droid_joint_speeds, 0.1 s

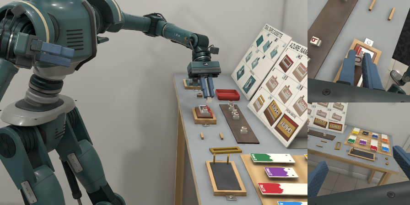R joints -8 32 73 142 -73 90 -38, 289 -345 315, 82 53 -24, 57 -72 39, 110. L joints 51 74 -60 112 -89 49 -21, 470 265 93, 39 -49 -78, -78 -62 0, 13. Torso joints 411. Base. Camera 930 -1292 554, -38 88 -29, 91 40 3

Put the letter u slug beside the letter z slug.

[0.00, 0.00, 0.01, 0.00, 0.00, 0.00, 0.00, 0.00, -0.06, -0.04, 0.05, -0.24, 0.51, 0.28, -0.96, 0.92, 0.000, 0.000, 0.000, 0.00]
